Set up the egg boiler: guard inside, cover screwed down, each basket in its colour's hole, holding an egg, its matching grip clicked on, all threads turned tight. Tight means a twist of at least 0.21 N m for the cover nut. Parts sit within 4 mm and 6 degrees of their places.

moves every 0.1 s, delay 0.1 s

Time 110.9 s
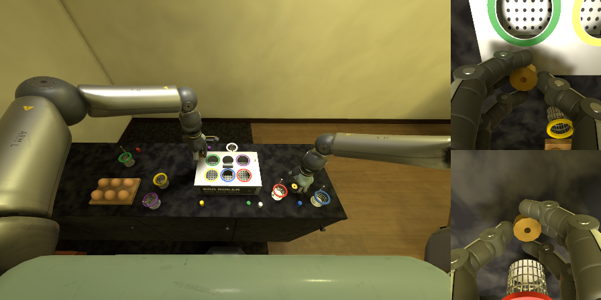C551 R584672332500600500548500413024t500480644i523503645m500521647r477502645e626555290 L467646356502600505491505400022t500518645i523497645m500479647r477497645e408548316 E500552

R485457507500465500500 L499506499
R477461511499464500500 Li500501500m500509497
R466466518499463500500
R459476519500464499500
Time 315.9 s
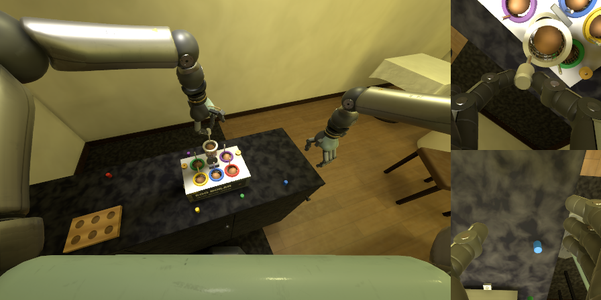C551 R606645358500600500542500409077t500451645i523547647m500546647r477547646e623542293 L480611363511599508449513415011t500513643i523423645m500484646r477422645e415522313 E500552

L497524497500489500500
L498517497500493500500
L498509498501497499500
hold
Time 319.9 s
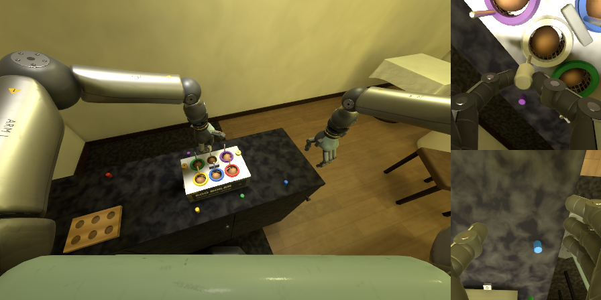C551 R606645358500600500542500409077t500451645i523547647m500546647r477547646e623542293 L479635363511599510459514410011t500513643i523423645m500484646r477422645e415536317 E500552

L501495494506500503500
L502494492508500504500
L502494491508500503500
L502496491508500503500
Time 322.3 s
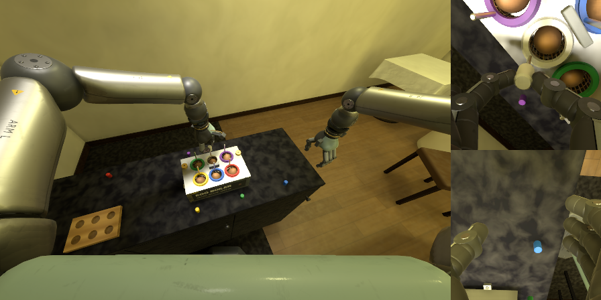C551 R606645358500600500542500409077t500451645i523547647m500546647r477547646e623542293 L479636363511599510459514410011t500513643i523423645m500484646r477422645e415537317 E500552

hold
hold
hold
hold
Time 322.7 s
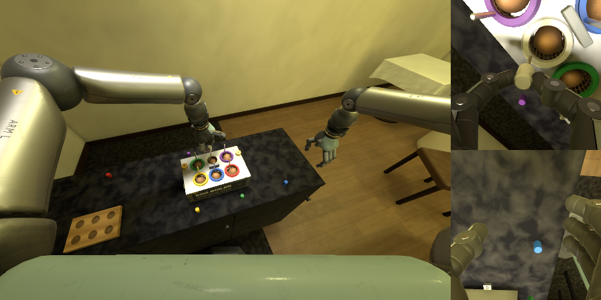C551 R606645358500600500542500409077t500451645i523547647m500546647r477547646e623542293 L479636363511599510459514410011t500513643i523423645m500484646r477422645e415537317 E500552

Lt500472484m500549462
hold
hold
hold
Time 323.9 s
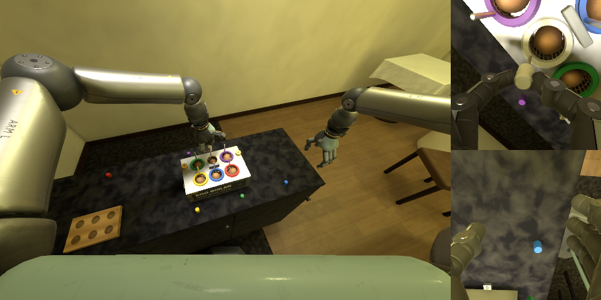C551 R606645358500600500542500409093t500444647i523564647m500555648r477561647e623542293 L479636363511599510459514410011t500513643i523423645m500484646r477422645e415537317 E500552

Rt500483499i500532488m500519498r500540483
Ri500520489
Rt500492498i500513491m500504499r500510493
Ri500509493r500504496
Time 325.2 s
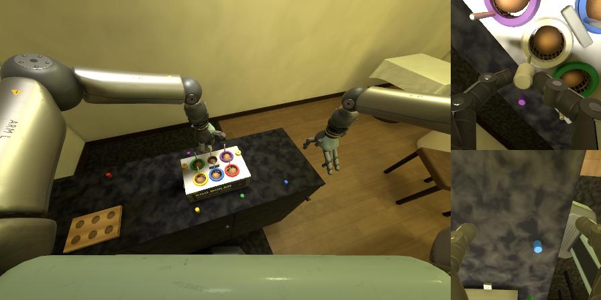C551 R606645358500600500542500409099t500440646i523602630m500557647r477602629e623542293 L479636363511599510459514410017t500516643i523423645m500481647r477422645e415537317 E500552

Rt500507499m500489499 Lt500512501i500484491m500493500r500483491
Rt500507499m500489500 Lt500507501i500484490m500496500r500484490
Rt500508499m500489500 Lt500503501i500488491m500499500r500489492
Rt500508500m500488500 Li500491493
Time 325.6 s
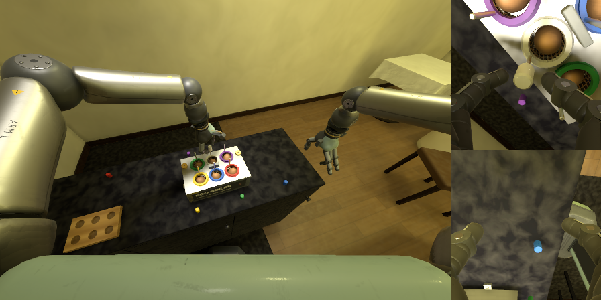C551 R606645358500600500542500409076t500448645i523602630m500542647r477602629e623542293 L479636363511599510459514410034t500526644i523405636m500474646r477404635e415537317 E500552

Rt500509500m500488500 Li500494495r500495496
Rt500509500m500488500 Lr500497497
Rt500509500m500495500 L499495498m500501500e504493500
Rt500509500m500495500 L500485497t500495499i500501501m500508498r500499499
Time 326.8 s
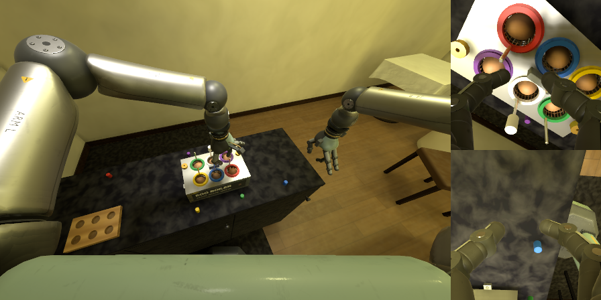C551 R606645358500600500542500409035t500471645i523600632m500523646r477603629e623542293 L502631339509600504432509427031t500526645i523397629m500477647r477401632e431530319 E500552

Rt500503499i500501499m500495499r500498502 L532515462499517502500
Rt500501500i500502498m500501500r500499501 L530524465499517503500
Rt500502500m500499500 L524535472499517503500e538517502
Ri500504497m500503501 L515544482499517502500e531521501
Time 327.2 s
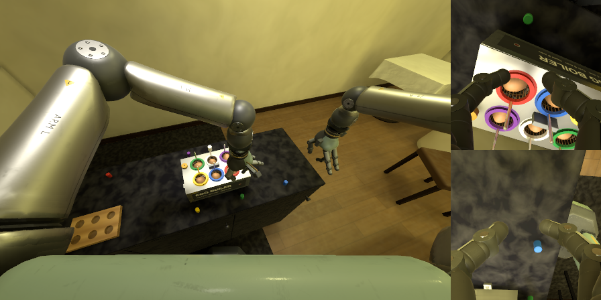C551 R606645358500600500542500409031t500473645i523600632m500522646r477602629e623542294 L516639324505600501416505447032t500526645i523397629m500476647r477401632e448536321 E500552

L507548490500517502500e526523500
Ri500502498 L501545496500516502500
L499538498500514502500
L499527499501511501500
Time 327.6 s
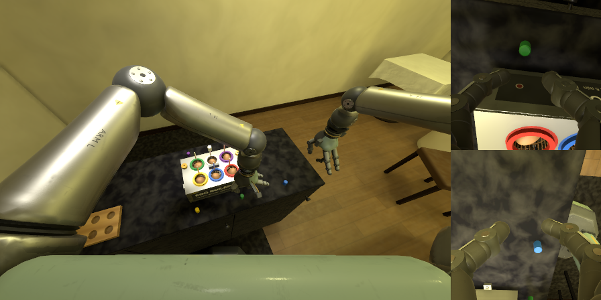C551 R605645358500600500542500409032t500474645i523603629m500524647r477602630e623542293 L519659320501600499405500470032t500526645i523397629m500476647r477401632e458547320 E500552

L499517499501507500500
L499506499500503500500
L498501499
hold
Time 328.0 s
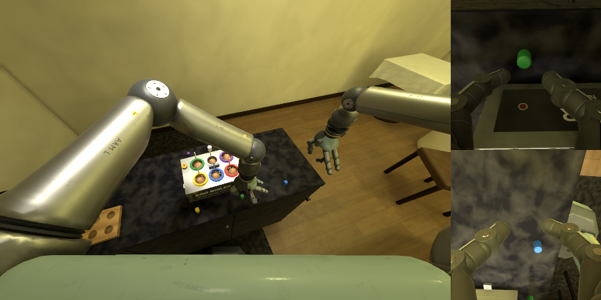C551 R605645358500600500542500409032t500474645i523602629m500524647r477602630e623542293 L519665321500600500402500479032t500526645i523397629m500476647r477401632e459549320 E500552

hold
hold
L500513501
L501524502t500498500m500502500r500497497
L501527500t500495500m500505500
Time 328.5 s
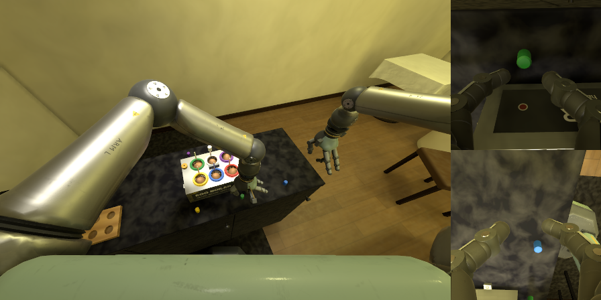C551 R605645358500600500542500409032t500474645i523602629m500524647r477602630e623542294 L519669321499600500402499478032t500526645i523397629m500477647r477401632e461553320 E500552

L500523500t500495500e500524499
L499514499t500495500m500505500
Lt500495500m500505500
Lt500495500m500505500r500496496
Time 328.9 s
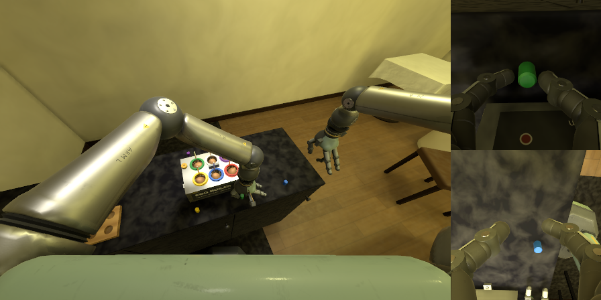C551 R605645358500600500542500409032t500474645i523602629m500524647r477602630e623542293 L519676321500600500402499478021t500521645i523397629m500482647r477402633e460559319 E500552

Lt500495500m500505500
Lt500499500m500501500
Lt500495498i500502502m500508497r500497497
Lt500491496i500506505m500515493r500499500
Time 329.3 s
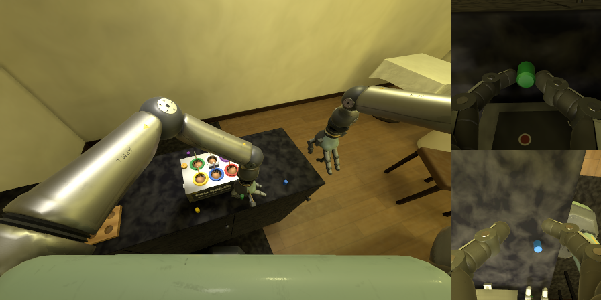C551 R605645358500600500542500409032t500474645i523602629m500524647r477602630e623542293 L519676321500600500402500478016t500518645i523397629m500484647r477402633e460559320 E500552

Lt500487495i500506505m500520491r500503502
Lt500488495i500506505r500505504
Lt500488495i500506505r500506505
R498500498 L499499499i500506505r500507505
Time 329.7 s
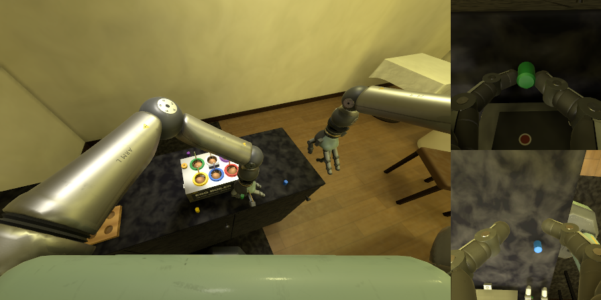C551 R605645358500600500542500409032t500474645i523602629m500524647r477602630e623542293 L519676321500600500402500478013t500517645i523404634m500486646r477405636e460559320 E500552

R492504494500502500500 L499492499i500507505r500505503
R484510489500504500500 L499482499500502499500
R475516484500505500500 L499471499500505499500r500504502
R467521479500506500500 L499462499500508500500i500503502r500506503
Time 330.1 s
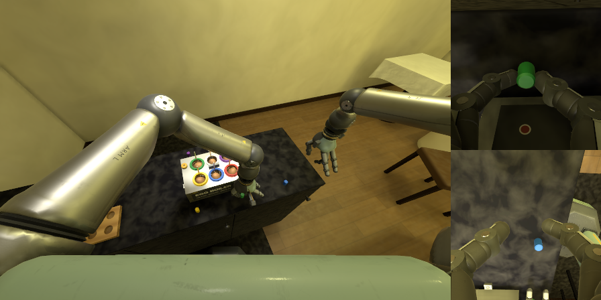C551 R601648355500600500538500408032t500474645i523602629m500524647r477602630e623544293 L519670321500600500402500480013t500517644i523411640m500486646r477411640e458554320 E500552

R463524476501507500500 L498456499500509501500e496464500
R461525475501507500500 L498452499500510500500i500503502r500506503e496461498
R464523477500506500500 L495451501500510500500i500501501r500506503e491460497
R468521479500506500500 L490453505500510500500
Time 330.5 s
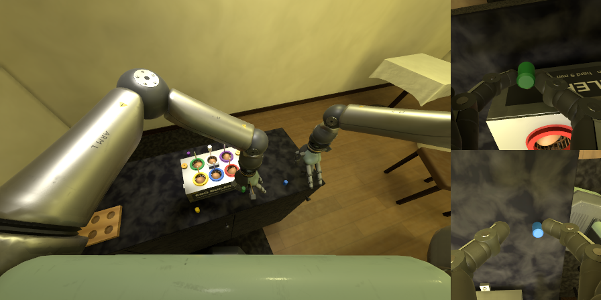C551 R585658345501600500528500404032t500474645i523602629m500524647r477602630e622550295 L519650322500600500400500495013t500516644i523414642m500486646r477418643e455538320 E500552

R475515485500506501500 L480460513500511500500i500499499
R483510490500505501500 L470468519500511500500
R491506494 L463476523499510500500
L460485525499510500500
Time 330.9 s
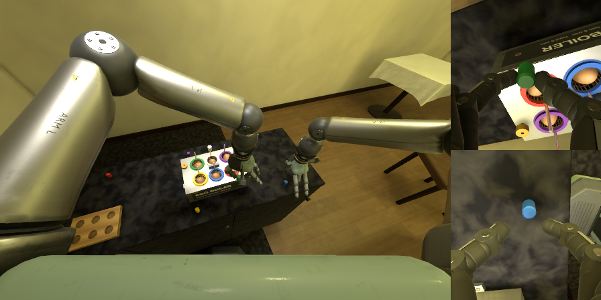C551 R576665340500600500521500402032t500474645i523602629m500524647r477602630e620553297 L509633328501600500401500511013t500516644i523416643m500486646r477422645e441526319 E500552

R499500499 L459491526500510500500e470486495
L459494526500510501500
L458493527500511501500
L458493527500511500500
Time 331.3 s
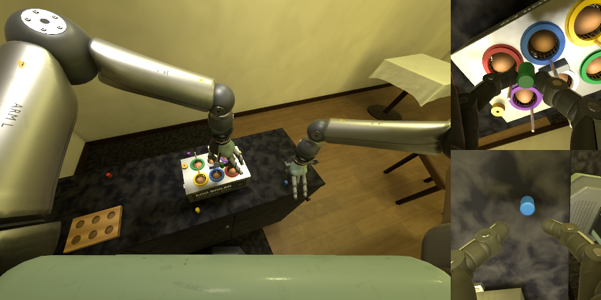C551 R576665340500600500521500402032t500474645i523602629m500524647r477602630e621553297 L491629340500600500404500527013t500516644i523417644m500486646r477422645e428522316 E500552

L457494527500510500500
L458495526500510500500
L461496524500510500500e484493493
L465498522501510500500e486499495
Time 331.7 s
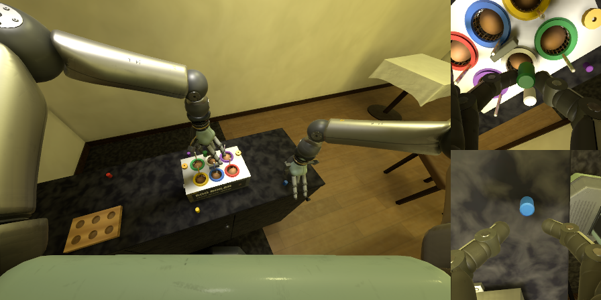C551 R576665339500600500521500402032t500474645i523602629m500524647r477602630e621553297 L473626352500600499409500542013t500516644i523417644m500486646r477422645e418519313 E500552

L475503516501507500500e489509500
L484507510500504500500e493510502
L491505504
L497502500501501501500
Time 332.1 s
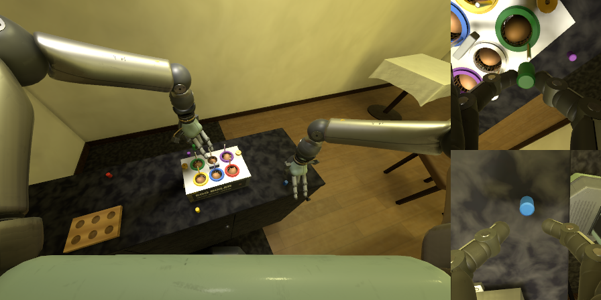C551 R576665339500600500521500402032t500474645i523602629m500524647r477602630e621553297 L463627359500600499414501550013t500516644i523417644m500486646r477422645e414522312 E500552

hold
L500501498500500500500
L499501499
hold
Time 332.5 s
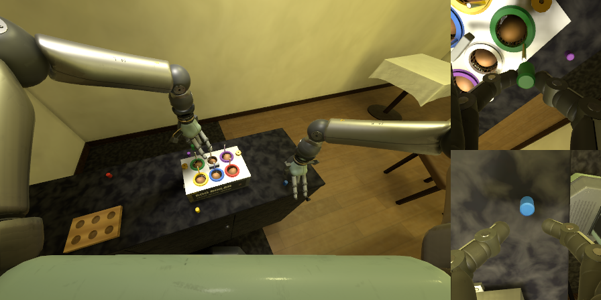C551 R576665339500600500521500402032t500474645i523602629m500524647r477602630e621553297 L462627359500600500414500551013t500516644i523417644m500486646r477422645e414522313 E500552

hold
hold
R500512498 L500507498499500499500
R500524497t500501500m500498500 L501513498497500498500
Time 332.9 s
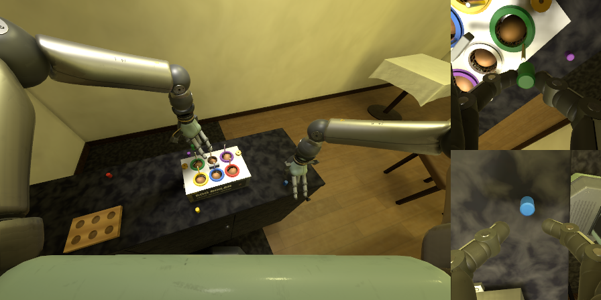C551 R576665340500600500521500402032t500474645i523602629m500524647r477602630e621554297 L463628359500600500414500551013t500516644i523417644m500486646r477422645e414523313 E500552

R500527497t500504500m500495500 L500514499
R499523499m500495500 L500511500
R500513499501500499500t500504500m500495500 L499510498
Rt500504500m500495500 L499508498
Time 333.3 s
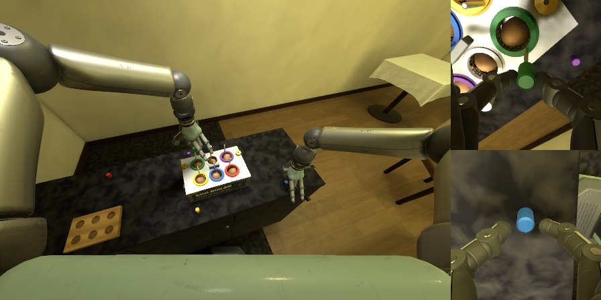C551 R576676339500600500521500402025t500477645i523602629m500520647r477602630e619559298 L463633359502600497414503551013t500516644i523417644m500486646r477422645e414526314 E500552

R499500498t500504500m500495500
Rt500504500m500495500 L498506497
Rt500504500m500495500
Rt500500501m500498499
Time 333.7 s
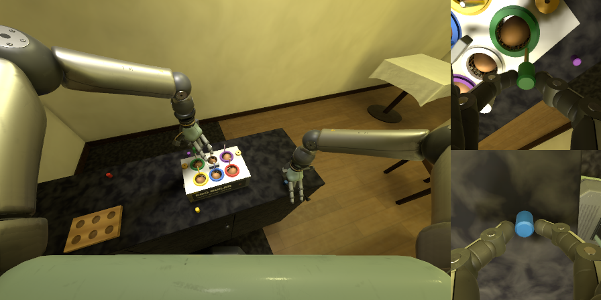C551 R576676339501600500521500402017t500481645i523602629m500515647r477602630e618559299 L463633360502600498414503551013t500517644i523417644m500486646r477422645e414527315 E500552

Rt500504498i500498502m500492496r500499500
Rt500509496i500494505m500485493r500496503
Rt500513495m500481492r500493505
Ri500494505r500494505
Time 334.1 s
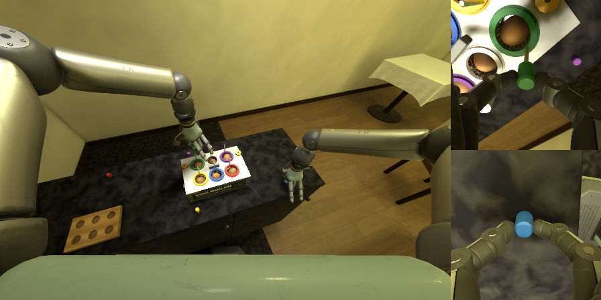C551 R576676339501600500521500402014t500482644i523599632m500513646r477597634e618559299 L463633360502600497414503551013t500517644i523417644m500486646r477422645e414527315 E500552

Ri500494505r500496503 L498505497
Ri500494505r500498501 L498499497
Ri500493505r500498501 L498493497
Ri500496503r500497502 L498489498
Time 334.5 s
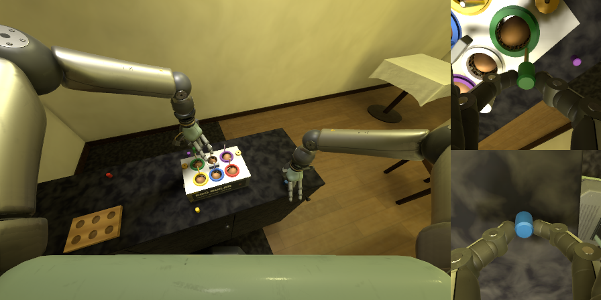C551 R576676339501600500521500402013t500482644i523593638m500513646r477590639e618559299 L463633359502600497414503551013t500517644i523417644m500486646r477422645e414526314 E500552

Rr500495503 L499488498
L500493498
L499498498
L499500499
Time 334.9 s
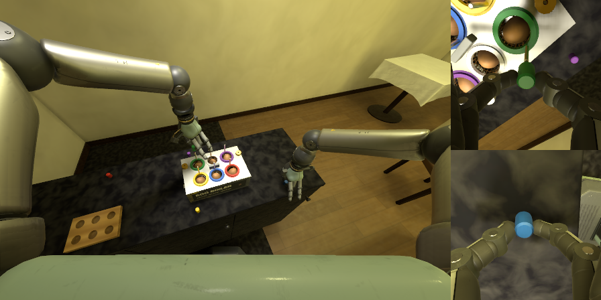C551 R577676339501600500521500402013t500482644i523590640m500513646r477585642e619559299 L463629359502600497414503551013t500517644i523417644m500486646r477422645e414524313 E500552

Ri500499500r500498501
hold
hold
Ri500496502r500498501 L499508498500500499500
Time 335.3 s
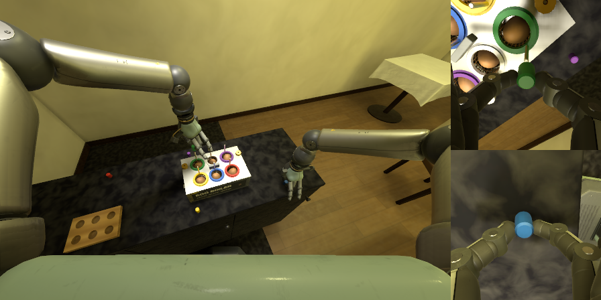C551 R576676339501600500521500402013t500482644i523588640m500513646r477584643e619559298 L463629359502600497414503551013t500517644i523417644m500486646r477422645e414524313 E500552

Ri500494504m500483493r500498501 L499515498501500499500
L499516499
L499512499
Ri500500499r500498501 L499507499
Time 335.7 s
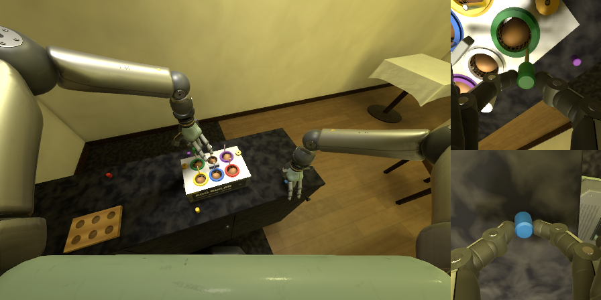C551 R577676339501600500521500402013t500482644i523583643m500513646r477582644e619559299 L463634359502600498414503551013t500517644i523417644m500486646r477422645e413527314 E500552

hold
Ri500501499
Ri500496502
Lt500484494i500493496m500523489r500499499
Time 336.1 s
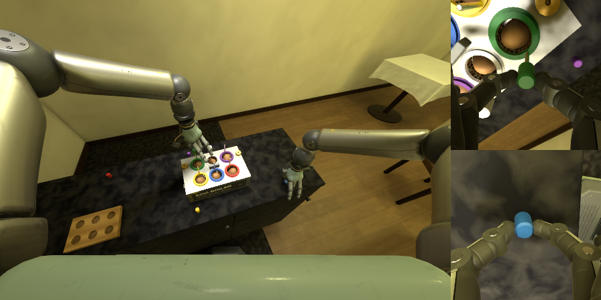C551 R576676339501600500521500402013t500482644i523583643m500513646r477581644e619559299 L463635359502600498414503551013t500517644i523417644m500486646r477422645e413528314 E500552

L499501499t500474487i500492495m500537477r500497499
L499503499t500467481i500493496m500545467r500498499
L499506499i500497498m500546466r500501500e499508502
L498508499e498511502
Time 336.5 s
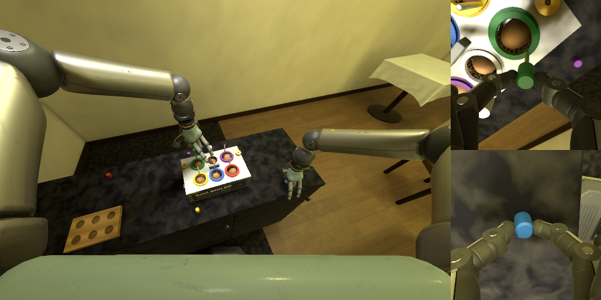C551 R577676339501600500521500402013t500482644i523579645m500513646r477581644e619559299 L463636359502600498414503551011t500515644i523411640m500486646r477420644e413529315 E500552

L498510498
L498514498i500501500
L497517499
L497518499i500502501
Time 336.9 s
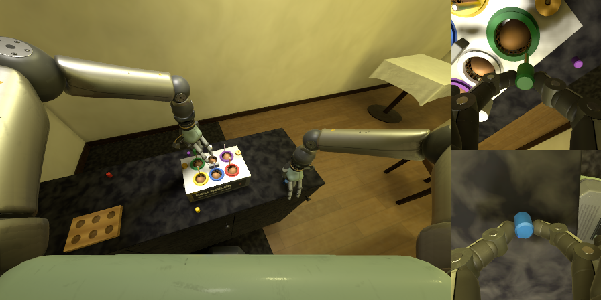C551 R576676340501600501521500402013t500482644i523579645m500513646r477581644e618559300 L463636360503600499414503551011t500514643i523412641m500486645r477422645e412531316 E500552

L498519498i500505503
L498517498
L499510497
L500504497
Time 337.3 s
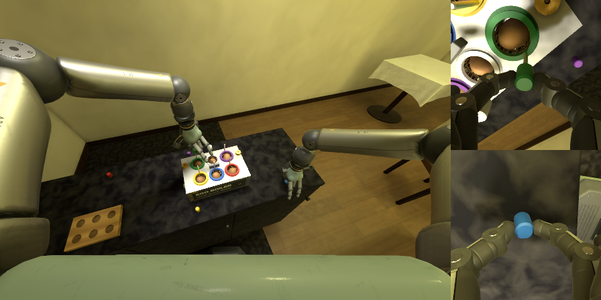C551 R576676340501600501521500402013t500482644i523579645m500513646r477581644e618560300 L462636361503600499414503551011t500514643i523416643m500485645r477422645e412531316 E500552

L500502497
hold
L499502497
hold
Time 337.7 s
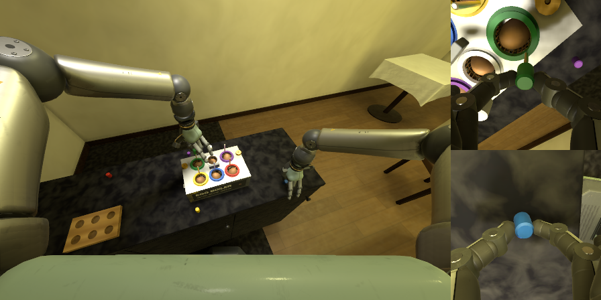C551 R577676339501600500521500402013t500482644i523579645m500513646r477581644e619559299 L463636359502600498414503551011t500514643i523417643m500486645r477422645e412530315 E500552

hold
hold
L499501499499499499500
L498499499498498498500
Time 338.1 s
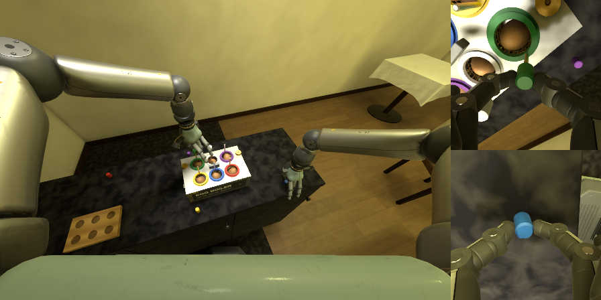C551 R577676339501600500521500402013t500482644i523579645m500513646r477581644e619559299 L463636359503600498414503551011t500514643i523417643m500486645r477422645e412530315 E500552

L497496499497497497500
L497494500497496497500
R499500499 L498489499497497498500
L499485499498498499500
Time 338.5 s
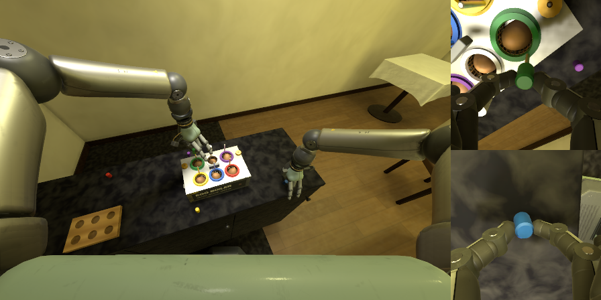C551 R577676339501600500521500402013t500482644i523579645m500513646r477581644e619559298 L462634359507600494412509546011t500514643i523417643m500485645r477422645e410530314 E500552

L500483499
L499485498
L499491498
hold
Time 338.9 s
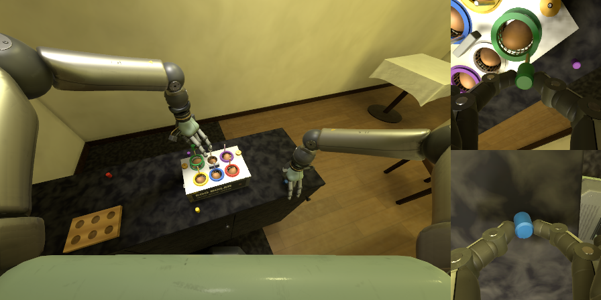C551 R576676339501600500521500402013t500482644i523579645m500513646r477581644e619559299 L462627359507599493411510545011t500514643i523417643m500485646r477422645e409527313 E500552

hold
hold
L499498499
L499496499500499500500
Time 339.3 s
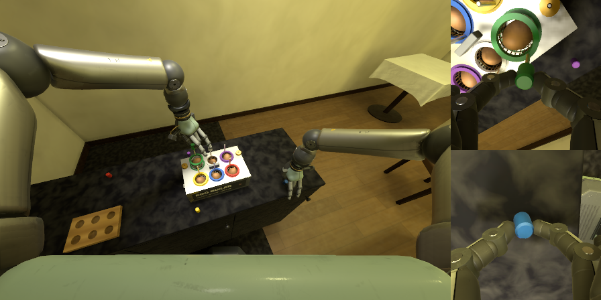C551 R576676339501600500521500402013t500482644i523579645m500513646r477581644e619559298 L462626359507599492411510545011t500514643i523417643m500485646r477422645e410527312 E500552

L499495498
L499495498
L499495499
L499496499
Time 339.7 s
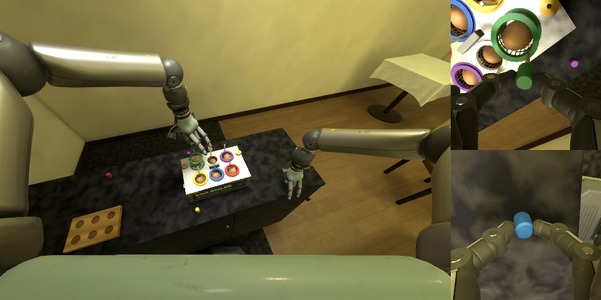C551 R576676339501600500521500402013t500482644i523579645m500513646r477581644e619559299 L462624359507599493411510544011t500514643i523417643m500485646r477422645e409526312 E500552

Rt500513495i500499500m500484494r500499500
L500500498500500501500
hold
Rt500512495m500483493r500498501 L499500499
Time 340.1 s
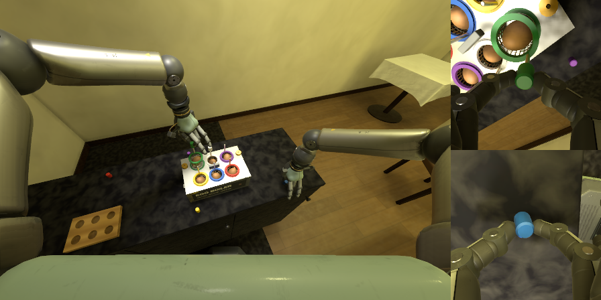C551 R576676339501600500521500402013t500483644i523578645m500514647r477579644e619559298 L462623359506600493411509544011t500514643i523417643m500485646r477422645e410525312 E500552

hold
hold
L499496498500498499500
L499491497500496499500e499492497
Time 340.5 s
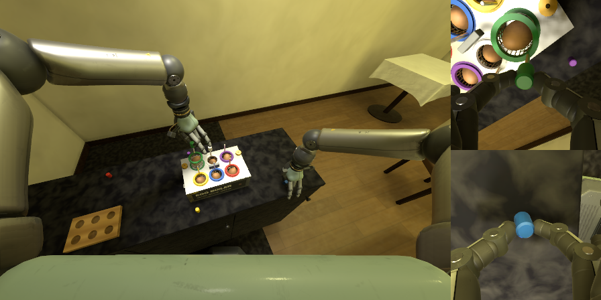C551 R576676339501600500521500402013t500483644i523578645m500514646r477578645e619559298 L462622359507599493410509543011t500514643i523417643m500485646r477422645e409525312 E500552

L497484497500492500500
L496479497501488501500
L496476497500486500500
L496476497500486500500
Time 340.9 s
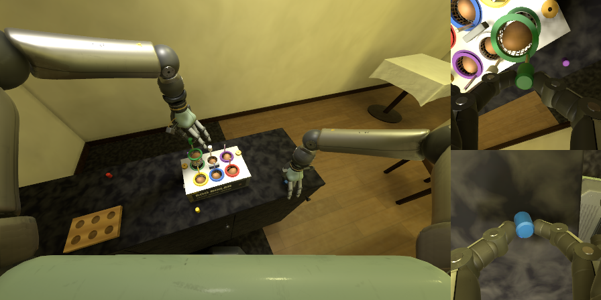C551 R576676339501600500521500402013t500483644i523578645m500514647r477578645e619559299 L460614358508600494404509528011t500514643i523417643m500485646r477422645e406521309 E500552

L496476497500486500500
L496477496500486500500
L497477496500487500500e500485493
L497479496500488498500e496486491
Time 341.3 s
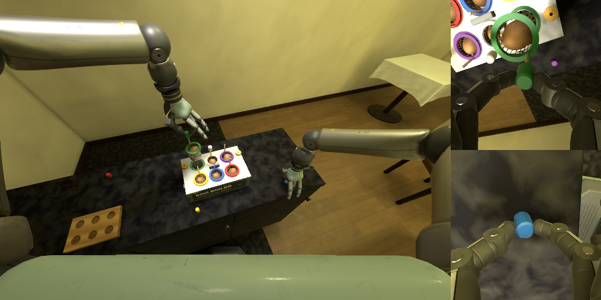C551 R577676339501600500521500402013t500483644i523578645m500514646r477578645e619559299 L459603357509600496401509507011t500514643i523417643m500485646r477422645e404516305 E500552

L500488495503492489500
L502499494507497478500
L501505494509500474500
L502505495509500473500t500470482m500547465r500501501
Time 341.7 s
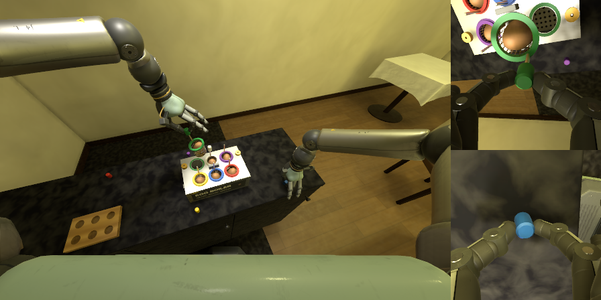C551 R576676339501600500521500402013t500483644i523578645m500514647r477578645e618559299 L461601356535594506406535502011t500514643i523417643m500485646r477422645e385523296 E500552

L505504495509500472500
L507504495510500472500
L508504495510500473500e468535467
L508503495510501473500e475532470
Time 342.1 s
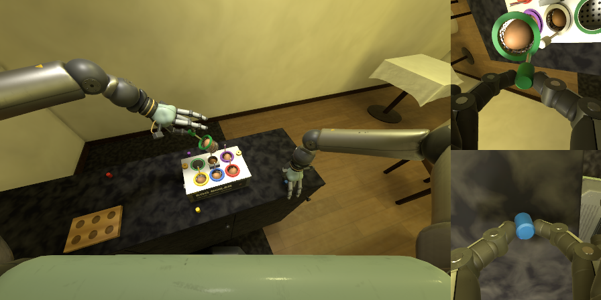C551 R577676339501600500521500402013t500483644i523578645m500514647r477578645e619559299 L464602355568571519427568509011t500514643i523417643m500485646r477423645e368540281 E500552

L507504495510501472500e480534473
L507504496510500472500e486531480
L506504497509500472500
L505504497509500474500
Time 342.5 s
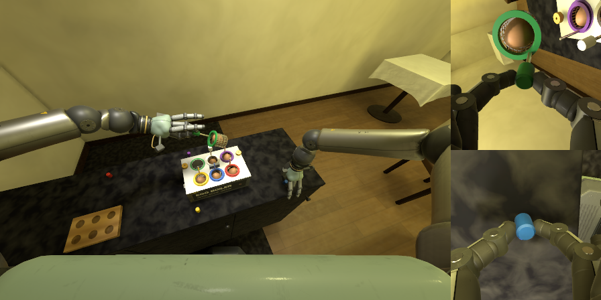C551 R577676339501600501521500402013t500483644i523578645m500514647r477578645e619559299 L468603354590535526460589521011t500514643i523417643m500485646r477423645e362554272 E500552

L503503497506500484500
hold
L501500499
hold
